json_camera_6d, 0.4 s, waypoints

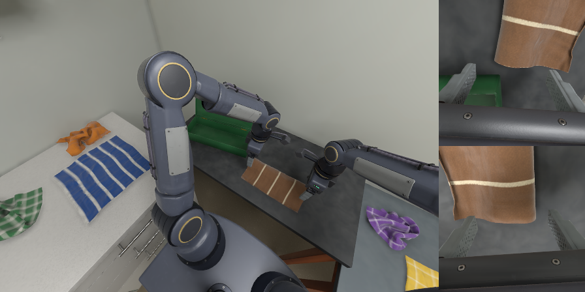R 331 154 599, 0 61 79, 58 -64 50, 88. L 146 40 674, 1 61 80, -48 70 -53, 88. Base. Camera 629, 0 -61 -79
{"right": {"position": [0.331, 0.154, 0.599], "rotation": [-0.816, -0.457, 0.353, 0.578, -0.644, 0.502], "gripper": 0.088}, "left": {"position": [0.146, 0.040, 0.674], "rotation": [0.878, 0.376, -0.295, -0.478, 0.701, -0.530], "gripper": 0.088}, "base": [0.000, 0.000, 0.000]}

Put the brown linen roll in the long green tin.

{"right": {"position": [0.330, 0.154, 0.599], "rotation": [-0.816, -0.457, 0.353, 0.578, -0.644, 0.502], "gripper": 0.088}, "left": {"position": [0.153, 0.054, 0.676], "rotation": [0.826, 0.443, -0.349, -0.564, 0.645, -0.515], "gripper": 0.088}, "base": [0.000, 0.000, 0.000]}
